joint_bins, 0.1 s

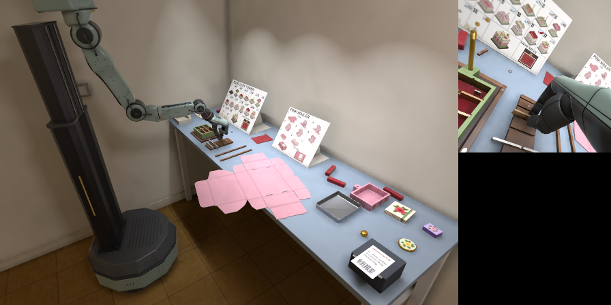R joints -8 14 78 3 -54 -5, 666 107 53, 0 0 -100, 98 20 0, 0, tips 19 44 149, 23 61 150, 8 51 82, -13 49 73. Torso joints 784. Base. Camera 507 -1412 824, 12 86 -50, 99 -16 -5

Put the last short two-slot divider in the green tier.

128 128 128 128 128 128 1 128 128 128 128 128 128 128 128 128 128 128 128 128 128 128 128
